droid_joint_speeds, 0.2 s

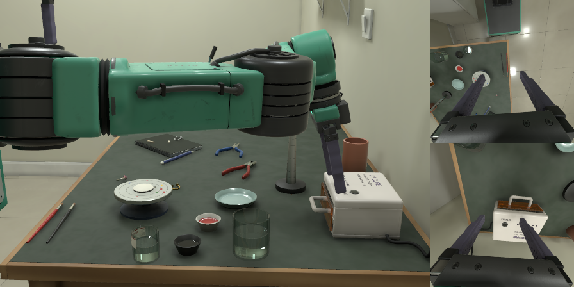R joints 79 77 -78 77 74 -90 90, 440 -572 112, 0 -22 -97, 100 0 0, 80. L joints 127 11 -86 87 127 -102 82, 387 -46 330, 0 0 -100, 0 100 0, 80. Torso joints 660. Camera -402 -406 427, 96 6 -29, 6 -100 -1

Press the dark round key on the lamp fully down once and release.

[-0.12, 0.36, 0.03, -0.04, 0.07, 0.17, -0.37, 0.00, 0.00, 0.02, 0.00, 0.01, 0.00, 0.00, 0.00, 0.00, 0.000]
